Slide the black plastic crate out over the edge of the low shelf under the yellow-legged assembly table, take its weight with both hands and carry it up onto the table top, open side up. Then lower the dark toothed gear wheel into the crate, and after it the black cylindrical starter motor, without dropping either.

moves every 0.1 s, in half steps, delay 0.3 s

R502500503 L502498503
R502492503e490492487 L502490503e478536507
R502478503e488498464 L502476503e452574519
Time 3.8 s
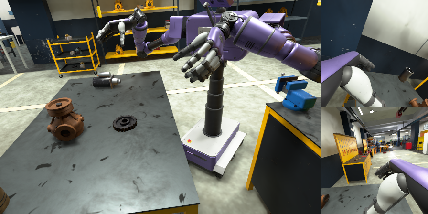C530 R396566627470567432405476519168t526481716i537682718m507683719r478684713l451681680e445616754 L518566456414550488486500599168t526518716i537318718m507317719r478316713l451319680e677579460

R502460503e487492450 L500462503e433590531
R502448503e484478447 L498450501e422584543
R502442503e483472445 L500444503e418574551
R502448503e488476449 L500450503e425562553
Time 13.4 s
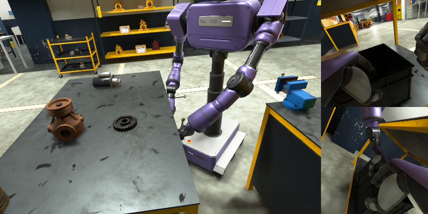C530 R503751596491595470478468408063t526537718i537627720m507627720r478628713l452632691e539653763 L482768542484592535599513510048t526456718i536381719m507380719r478380713l452376691e612621511

Li500506499r500505500
Lt500496500i500505500m500505500r500505500l500506500
Lt500495500i500505500m500505500r500505500l500506500
Lm500505500r500505500l500506500
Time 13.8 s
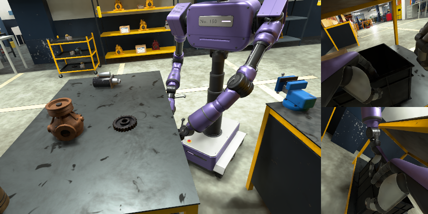C530 R503751596491595470478468408063t526537718i537627720m507627720r478628713l452632691e539653763 L482768542484592535599513510038t527451718i536387719m507386719r478387713l452383692e613621511

Lt500495500i500505500m500505500r500505500l500506500
Lt500495500i500505500m500505500r500505500l500506500
Li500505500m500505500r500505500l500506500
Lt499495500i500505500m500505500r500505500l500506500
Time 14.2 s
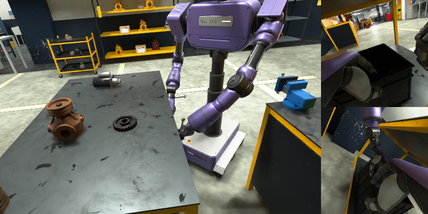C530 R503751596491595470478468408063t526537718i537627720m507627720r478628713l452632691e539653763 L482768542484592535599513510027t527446718i536392719m507392719r478392713l452391692e613621511

Lt499495500i500505500m500505500r500505500l500506500
Lt500495500i500505500m500505500r500505500l500506500
Lt500495500i500506500m500505500r500505500l500506500
Lt500495500i500501500m500505500r500505500l500502499
